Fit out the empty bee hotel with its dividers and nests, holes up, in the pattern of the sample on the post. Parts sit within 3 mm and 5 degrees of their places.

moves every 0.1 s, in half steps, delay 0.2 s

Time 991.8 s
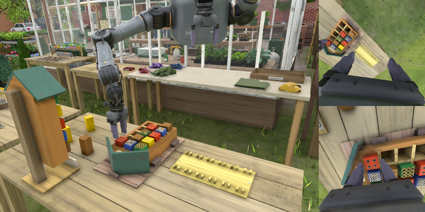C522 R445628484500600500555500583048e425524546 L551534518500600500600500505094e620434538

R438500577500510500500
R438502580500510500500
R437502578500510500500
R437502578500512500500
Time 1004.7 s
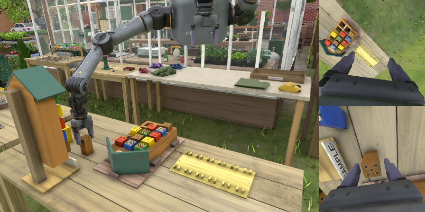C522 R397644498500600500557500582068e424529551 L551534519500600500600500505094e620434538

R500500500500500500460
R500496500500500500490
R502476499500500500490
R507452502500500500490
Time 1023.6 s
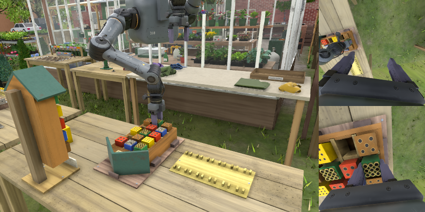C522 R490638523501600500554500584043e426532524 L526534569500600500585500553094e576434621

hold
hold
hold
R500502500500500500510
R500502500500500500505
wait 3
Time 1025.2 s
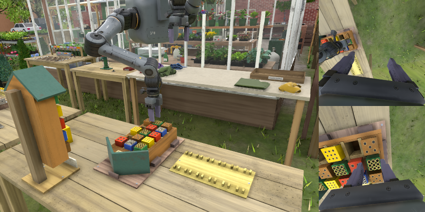C522 R485629524501600500555500583048e418527524 L526534569500600500585500553094e576434621

R396502520500506502500
R395502516500506502500
R397502514500506500500
R395504512500506500500
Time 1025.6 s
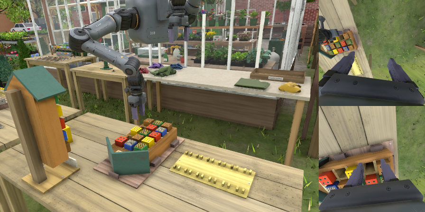C522 R462628529500600500559500581048e398521532 L526534569500600500585500553094e576434621

R394504510500506500500
R396502506
R395502504500504500500
R393504500500506500500
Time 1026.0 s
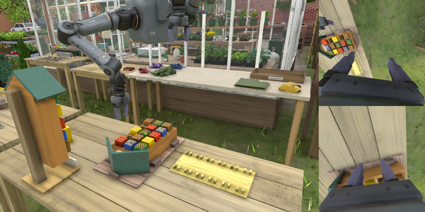C522 R439629532500600500563500578048e382512545 L526534569500600500585500553094e576434621

R394504496500506500500
R396504492500506500500
R395504488500506500500e477474536
R396504483500506500500e482482531
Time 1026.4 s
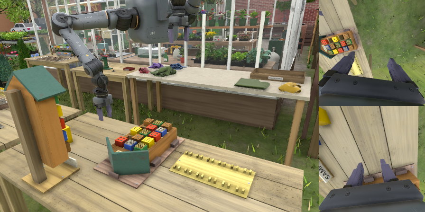C522 R415629532500600500565500576048e373502556 L526534569500600500585500553094e576434621

R399504477500506500500
R398504471500506500500
R402504464500506500500
R404506456500506500500
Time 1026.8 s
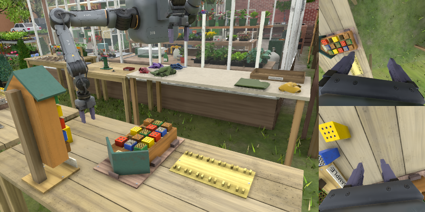C522 R392630528500600500569500573048e369498562 L526534569500600500585500553094e576434621

R411506447500506500500
R416504442500506500500
R423504435500504502500
R440504438500504502500
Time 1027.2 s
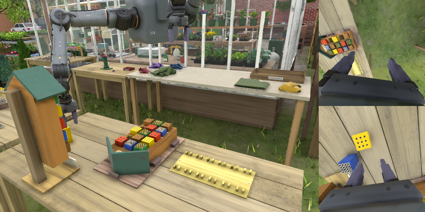C522 R370631518501600500572499569048e370499560 L526534569500600500585500553094e576434621

R460504449
R477502467498502500500
hold
R498500498
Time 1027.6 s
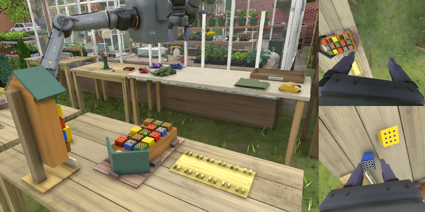C522 R356632505501600501574499567048e375506553 L526534569500600500585500553094e576434621

hold
hold
R498526500500500502520
R498552500
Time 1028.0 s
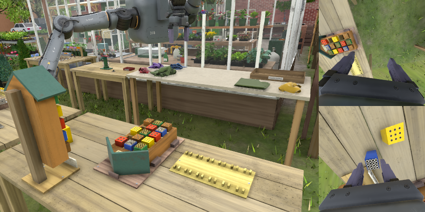C522 R355632503501600500574500567048e375507552 L526534569500600500585500553094e576434621

R504556501
R500546500
R498526500
hold
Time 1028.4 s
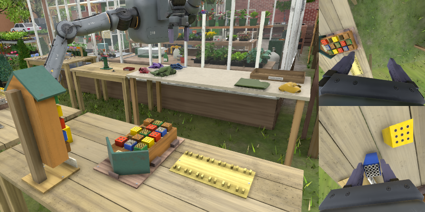C522 R355642504500600500574500567053e379513549 L526534569500600500585500553094e576434621

hold
hold
hold
hold
R500500500500500500460
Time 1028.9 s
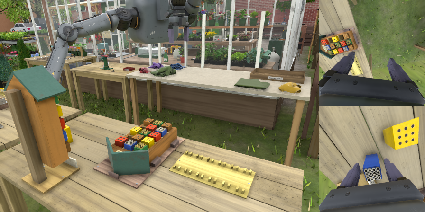C522 R355644504500600500574500567068e380516548 L526534569500600500585500553094e576434621

R500500500500500500460
R500500500500500500460
R500500500500500500460
R500500500500500500460
R502500500500500500490
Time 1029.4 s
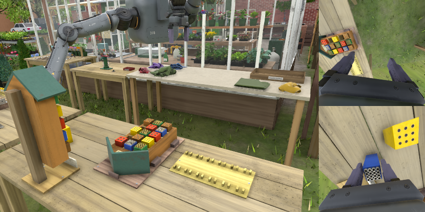C522 R355644504500600500574500567045e380516548 L526534569500600500585500553094e576434621

R502498500500500500490
R502480502500498500490
R508464511
R528470538500498500500
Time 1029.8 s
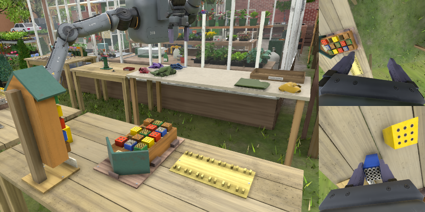C522 R356644504500600500574500567043e380516548 L526534569500600500585500553094e576434621

R554484563500496498500
R571486568500494498500
R578482561502492500500
R586476548502492500500e480472529
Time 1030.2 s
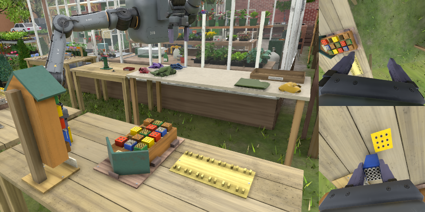C522 R364638514500600499572501569043e374506554 L526534569500600500585500553094e576434621

R592472535500494498500e484482527
R594468522500494500500
R597466510502494500500
R597464497502494500500
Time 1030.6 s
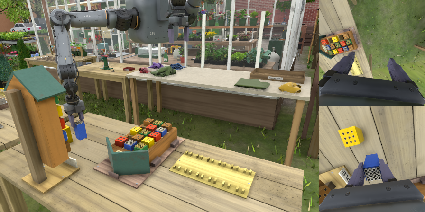C522 R383632523500600499569501573043e370499561 L526534569500600500585500553094e576435621

R593464488500494500500
R594464480500492498500
R593464472500492498500
R590466466502494500500
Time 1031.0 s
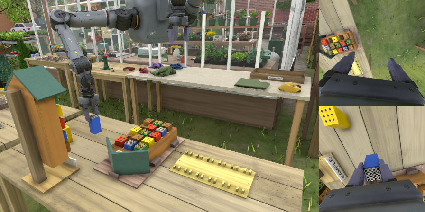C522 R405624522500600500565501576043e370499560 L526534569500600500585500553094e576434621

R589468460502494500500
R588468454500494500500
R586472451500494500500
R585478447500494500500
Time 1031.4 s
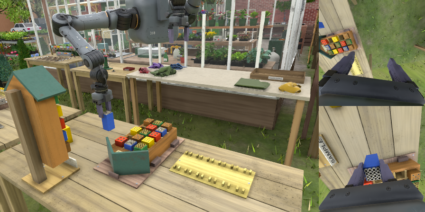C522 R425616514500600500560500580043e375504552 L526534569500600500585500553094e576434621

R585486445500494500500
R578504444500494500500e564526444
R567522449500494500500
R542532467498496500500
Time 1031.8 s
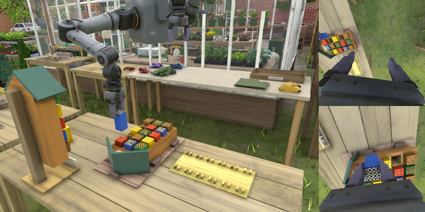C522 R444613502500600500557499582043e387511540 L526534569500600500585500553094e576434621

R514538488498498500500
R500526498
hold
R500500500
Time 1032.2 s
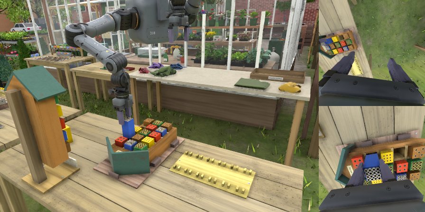C522 R451620496500600500555500584043e397516532 L526534569500600500585500553094e576434621

hold
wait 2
R500508500
R500518500
R500522500
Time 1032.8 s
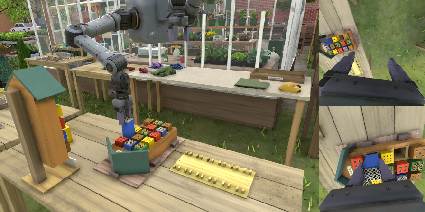C522 R451620496500600500555500584043e397517532 L526534569500600500585500553094e576434621

R500520500
R500520500
R500520500
R500522500
